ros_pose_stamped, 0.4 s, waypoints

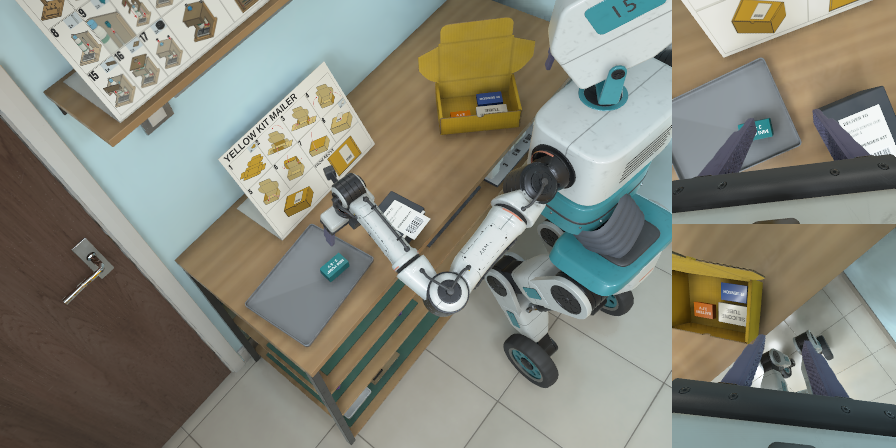R 309 -201 182, 11 13 -98, -63 -76 -18, 59. L 356 551 117, 28 -2 -96, -3 -100 1, 90. Base. Camera -392 933 1400, 50 -24 -83, -62 -77 -15
right_pose: {position: {x: 0.3089, y: -0.2009, z: 0.1816}, orientation: {x: -0.937, y: 0.337, z: -0.031, w: 0.082}}
right_gripper: {position: 0.0588}
left_pose: {position: {x: 0.3560, y: 0.5508, z: 0.1170}, orientation: {x: 0.990, y: -0.013, z: 0.143, w: 0.008}}
left_gripper: {position: 0.0901}
base: {forward: 0.0000, left: 0.0000, turn_left: 0.000}

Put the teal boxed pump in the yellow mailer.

right_pose: {position: {x: 0.3090, y: -0.2009, z: 0.1817}, orientation: {x: -0.938, y: 0.337, z: -0.031, w: 0.082}}
left_pose: {position: {x: 0.3445, y: 0.6188, z: 0.0713}, orientation: {x: 0.990, y: 0.020, z: 0.140, w: -0.004}}
left_gripper: {position: 0.0941}
